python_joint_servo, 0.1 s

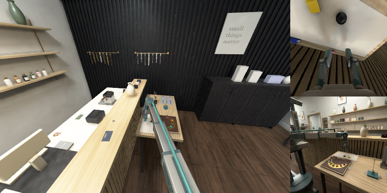R joints -19 91 191 208 12 -92 -95, 844 318 62, -9 19 -98, -91 -41 0, 39. Torso joints 628. Camera 45 184 795, 86 14 -49, 16 -99 0
arm.servo_j([-0.325, 1.589, 0.191, 0.208, 0.211, -1.613, -1.657])
arm.gripper.move(0.039)
torso.move(0.628)

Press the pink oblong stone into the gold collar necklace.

arm.servo_j([-0.356, 1.573, 0.203, 0.220, 0.256, -1.592, -1.639])
